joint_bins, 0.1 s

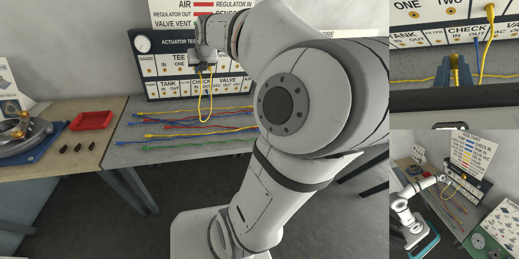R joints -4 0 94 -4 44 6, 620 33 1063, 68 0 -73, 0 -100 0, 12. Torso joints 243. Base. Camera 5 139 1278, 72 -10 -69, -14 -99 0

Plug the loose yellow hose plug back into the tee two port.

129 137 118 129 129 127 1 128 128 128 128
